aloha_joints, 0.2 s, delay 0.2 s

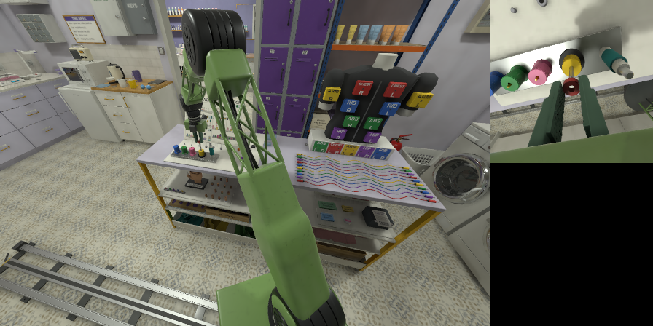R joints -14 38 91 0 51 43, 882 209 969, 0 0 -100, -47 -88 0, 20. Torso joints 564. Base. Head -16 40. Camera 22 172 1495, 74 -21 -64, -27 -96 0
[-0.250, 0.658, 1.588, -0.002, 0.891, 0.743, 0.20, 0.564, 0.000, 0.000, 0.000, -0.273, 0.697]

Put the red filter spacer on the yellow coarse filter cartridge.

[-0.248, 0.661, 1.591, -0.002, 0.885, 0.741, 0.17, 0.564, 0.000, 0.000, 0.000, -0.274, 0.697]
